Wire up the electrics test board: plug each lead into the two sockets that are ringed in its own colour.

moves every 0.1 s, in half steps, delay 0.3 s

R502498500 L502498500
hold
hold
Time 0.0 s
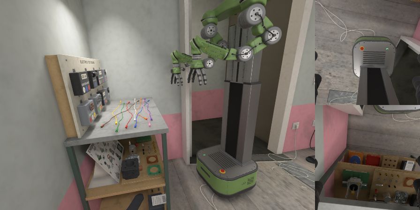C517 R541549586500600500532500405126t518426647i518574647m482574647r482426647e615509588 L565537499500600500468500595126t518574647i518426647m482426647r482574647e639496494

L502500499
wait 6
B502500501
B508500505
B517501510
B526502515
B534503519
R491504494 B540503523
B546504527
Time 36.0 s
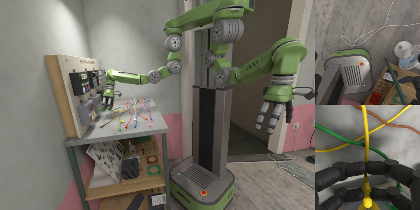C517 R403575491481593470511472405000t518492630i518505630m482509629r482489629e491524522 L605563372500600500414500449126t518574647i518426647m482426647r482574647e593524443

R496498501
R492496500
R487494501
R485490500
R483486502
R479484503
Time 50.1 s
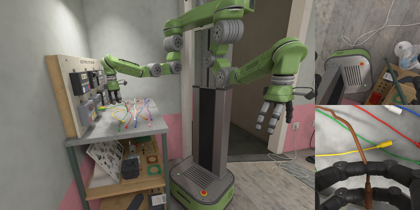C517 R429553469498600501549501413000t519493629i518503629m482511629r482490628e494511507 L605563371500600501414500449126t518574647i518426647m482426647r482574647e593524443

R468468616498514508500
R470470616498514508500
R472468617498514510500
R478468618498514510500
R480470619498514510500
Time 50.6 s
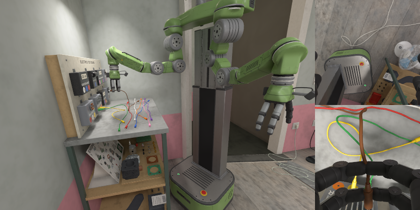C517 R421541501490599498535502406000t519494629i518503629m482511629r482490628e496508519 L604563371500600501414500449126t518574647i518426647m482426647r482574647e593524443

R479470616498514510500e486502538
R473470615498514510500
R467480603498514508500
R463490588498514508500
R461502562499510506500
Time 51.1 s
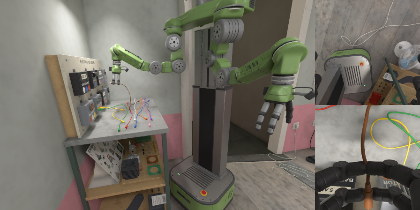C517 R413533533481598496522500402000t519494629i518503629m482511629r482490628e494508530 L605563371500600501414500449126t518574647i518426647m482426647r482574647e593524443

R459508539500506506500
R459508523
R464506511
R481502503
R496500499
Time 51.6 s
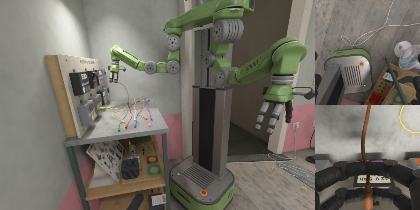C517 R403534546477597496515500401000t519494629i518503629m482511629r482490628e485508536 L604563372500600500414500449126t518574647i518426647m482426647r482574647e593524443

hold
hold
hold
hold
R502500499
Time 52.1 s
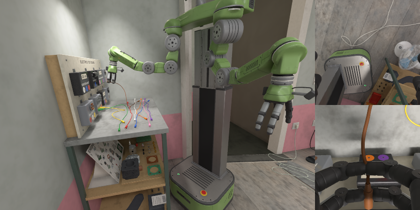C517 R400534546476597497515500401000t519494629i518503629m482511629r482490628e483508537 L605563372500600500414500449126t518574647i518426647m482426647r482574647e593524443

hold
R502498499
hold
hold
R500498500
R490494498
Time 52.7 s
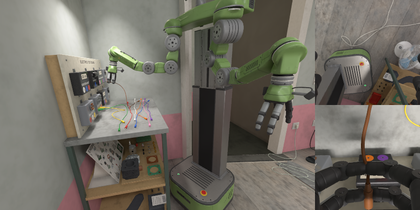C517 R400535546476597497515500401000t519494629i518503629m482511629r482490628e483508536 L604563372500600500414500449126t518574647i518426647m482426647r482574647e593524443

R483490496498502500500
R482492497
R486494498
R492496498
R494494499
R496496499
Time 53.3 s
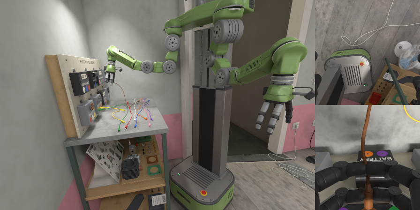C517 R396534545477597496514499401000t519494629i518503629m482511629r482490628e480505537 L604563371500600500414500449126t518574647i518426647m482426647r482574647e593524443

R496498499
hold
hold
hold
hold
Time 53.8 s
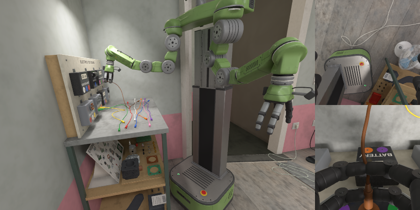C517 R394533544477597496514499401000t519494629i518503629m482511629r482490628e478505536 L605563372500600500414500449126t518574647i518426647m482426647r482574647e593524443

R498496500
R494496499
R492492498
R490488498
R488486497
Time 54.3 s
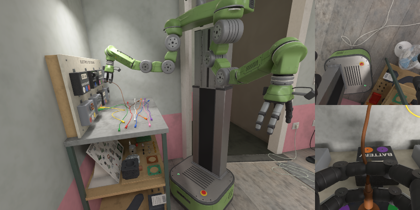C517 R394533544477597496514500401000t519494629i518503629m482511629r482490628e478504536 L605563372500600500414500449126t518574647i518426647m482426647r482574647e593524443

R486486497
R484486496
R484486496500500502500
R484488498m500474481
R484488496
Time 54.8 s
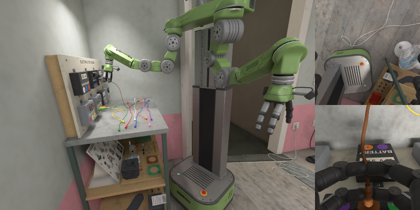C517 R392531544477597496515500401000t519494629i518503629m482511629r482490628e475502536 L605563372500600500414500449126t518574647i518426647m482426647r482574647e593524443

R484488496
hold
hold
hold
R494494499i500475480m500474481
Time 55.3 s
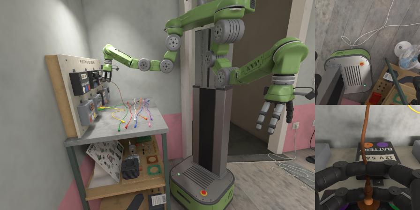C517 R391531544477597496515500401000t519494629i518503629m482511629r482490629e474502536 L605563372499600500414500449126t518574647i518426647m482426647r482574647e593524443

R502496500t500510492i500484487m500481487r500517488
R502498500t500497498i500502497m500496496r500503497
R502496500t500487502i500515502m500508501r500491502
Rt500485504i500519503m500510502r500489502
R502494500t500487502i500518503m500510502r500489502
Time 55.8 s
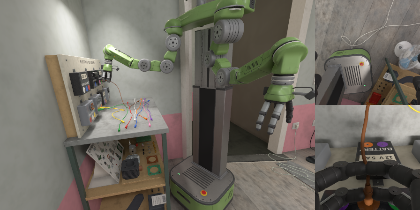C517 R391531544476597496515500401000t519493629i518503628m482511629r482490629e476502536 L605563372500600500414500449126t518574647i518426647m482426647r482574647e593524443

R512490503t500496500i500508501m500505501r500495501
R524480504t500501499i500501500m500501500r500499500
R542474507i500498500
R558476509r500501500
R570482510
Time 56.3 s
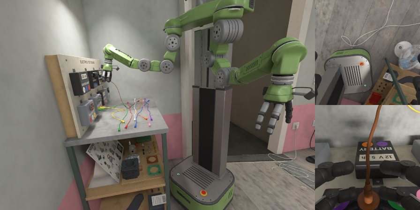C517 R393529544476597496515500401029t519478631i518523631m482522631r482478631e477502537 L604563372500600500414500449126t518574647i518426647m482426647r482574647e593524443

R574490511
R567494511
R553496509e539508500
R531498506e518508501
Re504502501
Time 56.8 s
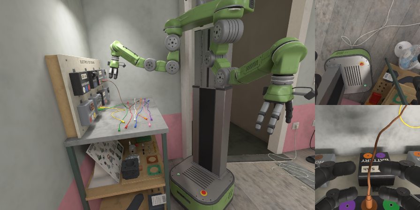C517 R410525547475597496515500401026t519479630i518521631m482521631r482479631e491503536 L605563372500600500414500449126t518574647i518426647m482426647r482574647e593524443

hold
hold
hold
hold
hold
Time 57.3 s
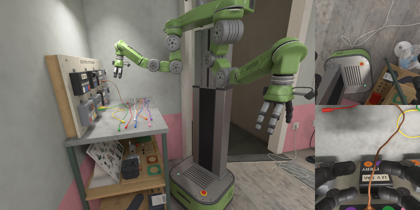C517 R414525548476597496515500401026t519479630i518521631m482521631r482479631e493504536 L604563371500600500414500449126t518574647i518426647m482426647r482574647e593525443

R503498503
hold
hold
hold
Re500502500 L502496500e500494502
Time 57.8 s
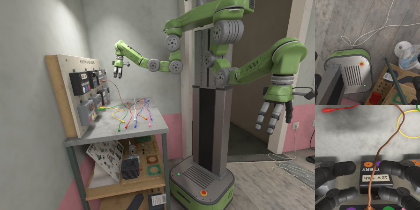C517 R414525548476597496515500401026t519479630i518521631m482521631r482479631e493504536 L604563371500600500414500449126t518574647i518426647m482426647r482574647e593525443

R504500501e500502500 L502488500e501484502
Re504496499 L502480500e501478502
R502500500e505494497 L502474500e502474500
Re502494499 L502472500e500474500
R502498500e502496499 L501474502e502476500
Re502496499 L502480500e502482500
